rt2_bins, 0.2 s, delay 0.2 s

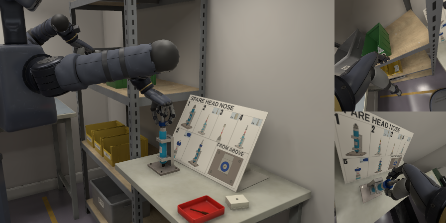R 470 -274 201, 1 1 -100, 52 -85 0, 26, tips 13 26 124, 24 66 125, 6 67 125, -10 42 56, -22 41 51. L 386 126 388, 0 0 -100, -100 0 0, 96, tips 15 12 123, 21 -106 124, 4 -106 125, -13 -107 122, -28 -104 102. Base. Camera -326 -1102 532, 68 69 -25, 71 -70 -1

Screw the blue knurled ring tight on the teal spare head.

0 128 128 128 128 128 128 226 128 128 128 128 128 128 128 128 128 128 128 128 128 128 128 128 128 128 128 128 128 0 128 128 128 128 128 128 128 128 128 128 128 128 128 128 128 128 128 128
